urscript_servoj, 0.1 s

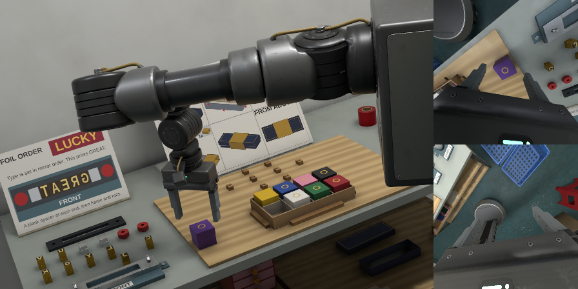R joints -31 134 41 115 -73 33 147, 444 -388 381, 0 0 -100, 0 -100 0, 110. L joints 95 101 -115 120 -72 -11 95, 242 573 91, 0 0 -100, 22 98 0, 80. Torso joints 781. Base. Camera -1021 213 832, 89 20 -41, 15 -98 -16
servoj([-0.5442, 2.3452, 0.7151, 1.9991, -1.2806, 0.5806, 2.5595]) # right
rq_move(0) # right
servoj([1.6528, 1.7550, -2.0073, 2.0907, -1.2643, -0.1885, 1.6638]) # left
rq_move(69) # left
set_torso([0.781])
set_base([0.000, 0.000, 0.0000])

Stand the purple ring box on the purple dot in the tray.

servoj([-0.5433, 2.3447, 0.7150, 1.9997, -1.2809, 0.5805, 2.5596]) # right
servoj([1.6500, 1.7519, -2.0136, 2.0891, -1.2556, -0.1916, 1.6633]) # left
set_base([0.000, 0.000, -0.0004])
